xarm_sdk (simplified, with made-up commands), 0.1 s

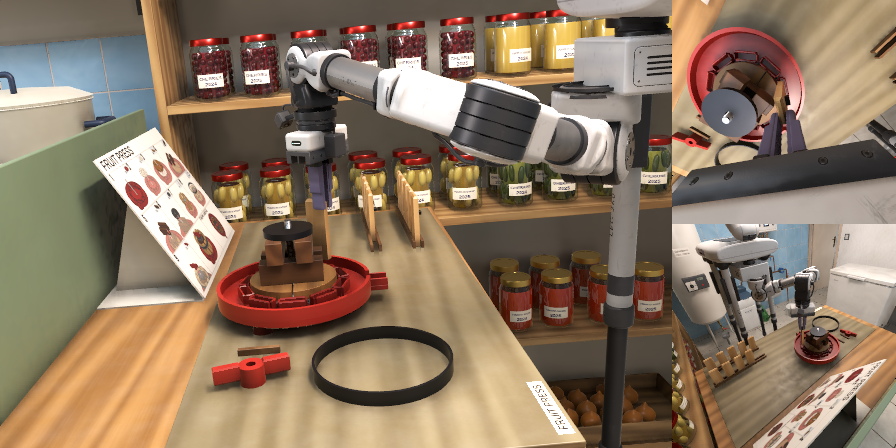R 685 -20 170, 1 0 -100, -58 -82 0, 9. Base. Camera 669 1052 432, 0 -96 -27, -100 2 -8
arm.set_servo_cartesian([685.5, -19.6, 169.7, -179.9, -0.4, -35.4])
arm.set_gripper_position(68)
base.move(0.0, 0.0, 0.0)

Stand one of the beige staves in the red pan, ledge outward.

arm.set_servo_cartesian([685.5, -19.7, 164.7, -179.7, 0.0, -34.9])
arm.set_gripper_position(3)
base.move(0.0, -0.1, 0.0)
